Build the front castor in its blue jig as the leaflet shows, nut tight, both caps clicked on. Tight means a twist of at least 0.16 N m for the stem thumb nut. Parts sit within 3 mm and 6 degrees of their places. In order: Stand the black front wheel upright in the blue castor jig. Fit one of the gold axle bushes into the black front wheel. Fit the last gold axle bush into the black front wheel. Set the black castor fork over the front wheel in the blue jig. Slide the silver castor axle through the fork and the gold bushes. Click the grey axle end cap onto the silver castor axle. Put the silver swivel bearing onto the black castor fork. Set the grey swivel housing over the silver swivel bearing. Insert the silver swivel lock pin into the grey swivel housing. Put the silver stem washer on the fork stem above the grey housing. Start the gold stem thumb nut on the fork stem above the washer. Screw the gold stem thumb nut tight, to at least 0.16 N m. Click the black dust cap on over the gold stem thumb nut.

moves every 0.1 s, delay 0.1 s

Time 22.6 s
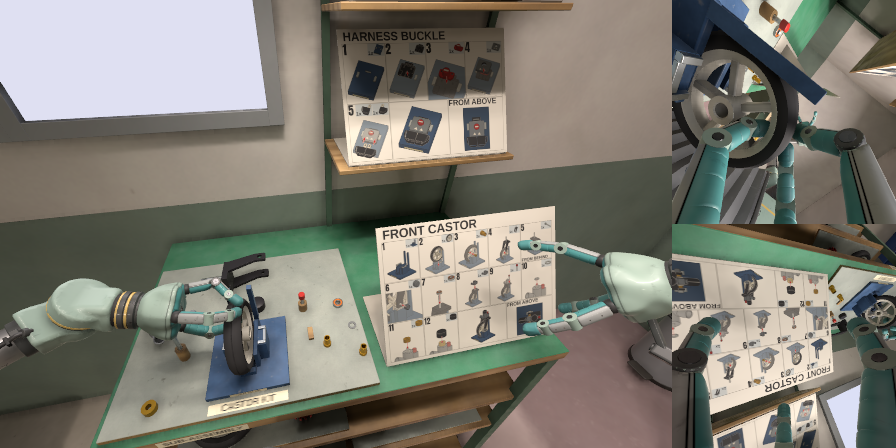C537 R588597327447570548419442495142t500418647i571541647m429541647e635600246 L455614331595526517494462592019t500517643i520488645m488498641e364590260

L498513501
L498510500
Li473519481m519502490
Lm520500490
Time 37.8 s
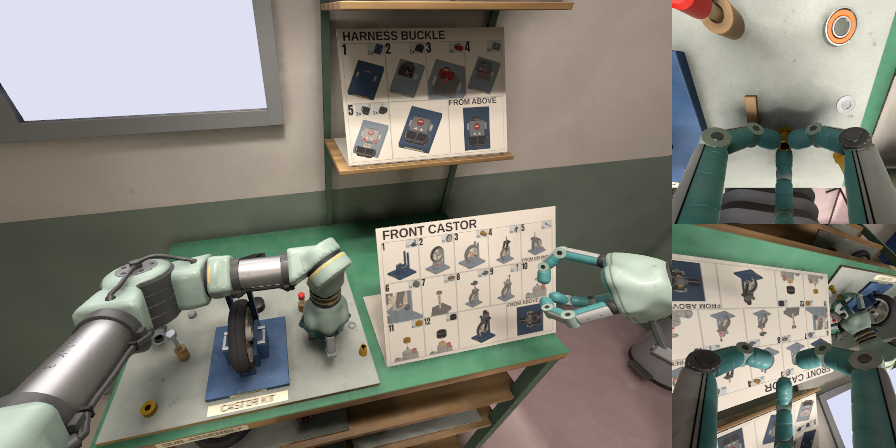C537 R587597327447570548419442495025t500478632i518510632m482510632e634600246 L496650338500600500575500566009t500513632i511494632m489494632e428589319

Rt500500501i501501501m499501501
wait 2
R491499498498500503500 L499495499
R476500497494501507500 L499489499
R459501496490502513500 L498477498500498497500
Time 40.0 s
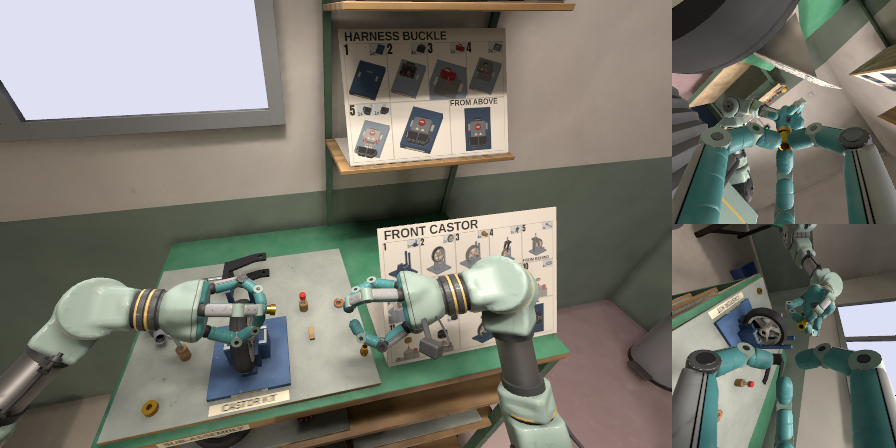C537 R500601321403525500482430569026t500479633i518511632m482511632e572637274 L469601320597514517484491598009t500513632i511494632m489495632e378616253

R430504495474493513500e429509496 L479507489493497482500
R435503495476493512500
R444502495479494510500
R458501496484496508500
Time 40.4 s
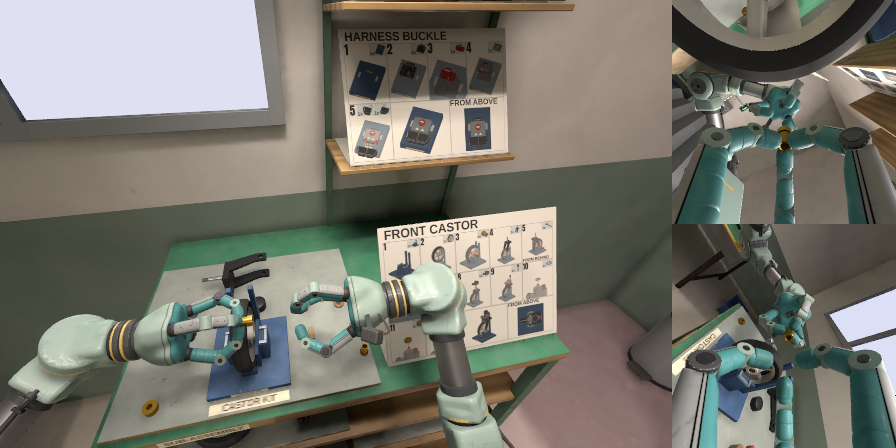C537 R480602320401510488484448584026t500479633i518511632m482511632e552639273 L464603318598500519481499598009t500513632i511494632m489495632e379620244

R475500496 L501499498
hold
R497499498
hold
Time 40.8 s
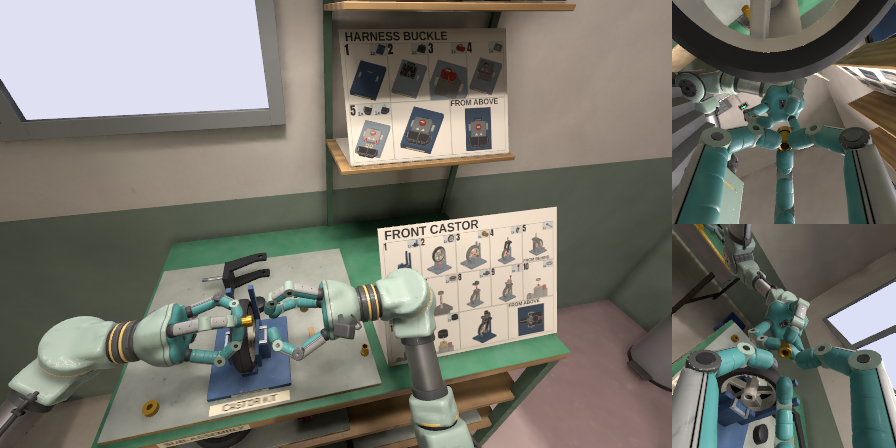C537 R473603319401505485484455588026t500479633i518511632m482511632e546639271 L464603318598500519481500598009t500513632i511494632m489495632e380620243

hold
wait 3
R503499499 L503499498
L504499498
hold
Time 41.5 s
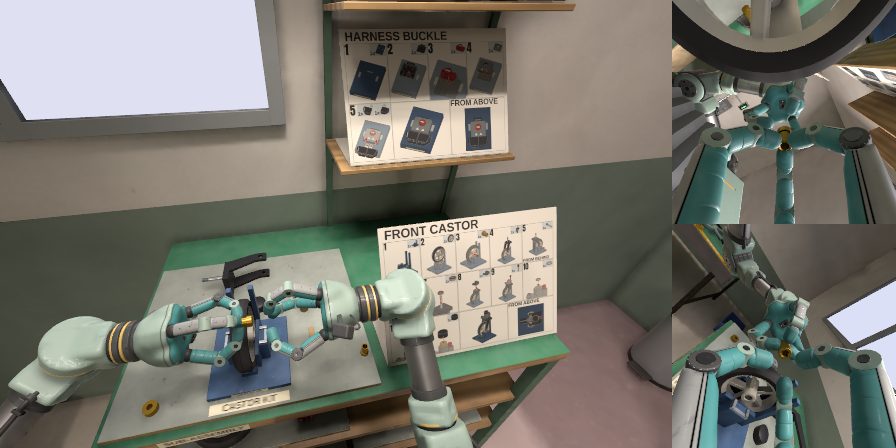C537 R473603319401505485484455588026t500479633i518511632m482511632e546639271 L464603318598500519481500598009t500513632i511494632m489495632e380620243

hold
hold
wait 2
Re508499504
Re514498505 Li494505496m508505494
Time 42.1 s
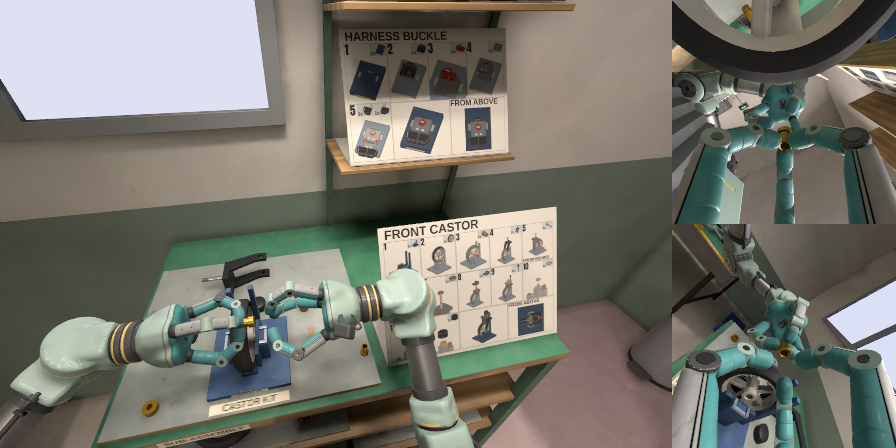C537 R474603319401505485484455588026t500479633i518511632m482511632e546639271 L464603317598500519481500598009t500513632i511494632m489495632e380621243

R500499498e516498506
R495498497500501499500e506498503
R490499497500502498500e496499501
R486499496e489499500
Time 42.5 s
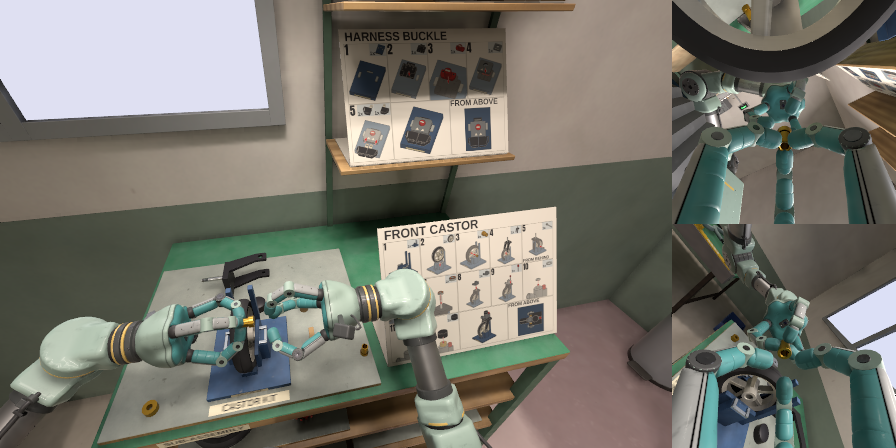C537 R473603319401506486484455588026t500479633i518511632m482511632e549639272 L464603317598500519481500598009t500513632i511495632m489495632e380621243

R485499496501502498500e488499499
R486499496
R488499496
R492499497500500499500
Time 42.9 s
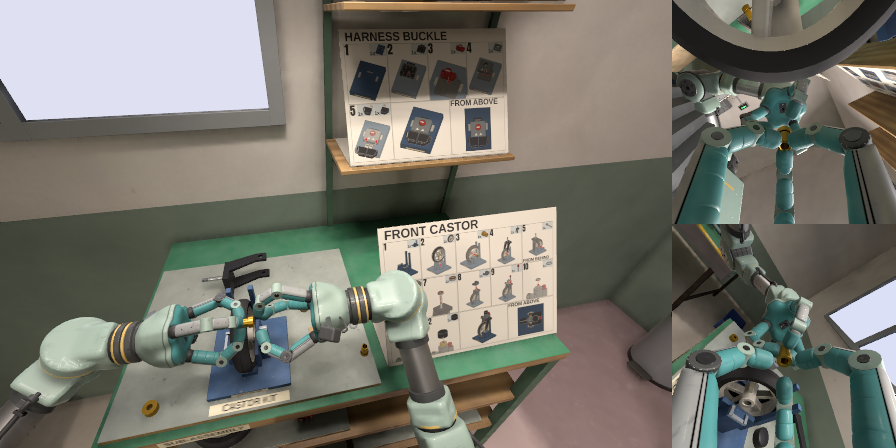C537 R468603318401508487485454588026t500479633i518511632m482511632e546639272 L464603317598500519481500598009t500513632i511495632m489495632e380621243

hold
hold
hold
hold
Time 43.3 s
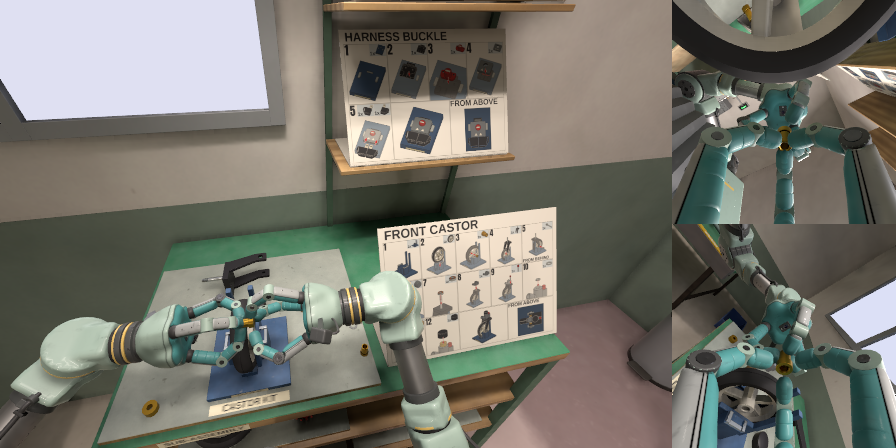C537 R466603318401509487485455588026t500479633i518511632m482511632e545639272 L464603317598500519481500598009t500513632i511495632m489495632e380621243

Rt500505500i496497500m504497500
hold
Rt500505500i496497500m504497500
Rt500504500i496498500m504498500
Rt500504500i496498500m504498500
